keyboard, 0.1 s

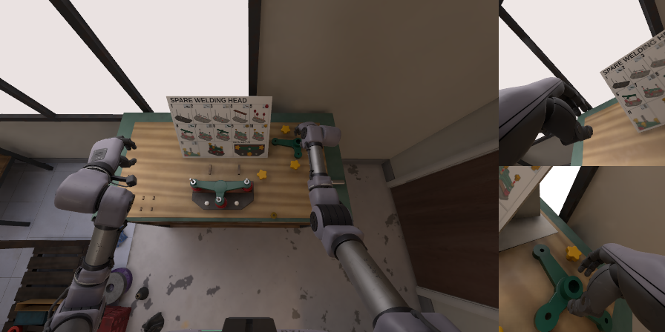R 246 786 446, 0 100 0, -25 0 97, 55, tips 15 12 124, 24 82 126, 5 82 125, -11 40 66, -27 38 60. L -379 541 254, -7 94 34, 18 34 -92, 27, tips 15 -26 125, 22 -68 126, 5 -67 125, -11 -40 66, -27 -38 59. Base. Head 0 69. Camera 854, 0 93 36, 100 0 0

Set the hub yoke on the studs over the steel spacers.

R> f7 s1 x2 thumb 0 2 0 index 0 -2 0 middle 0 -1 0
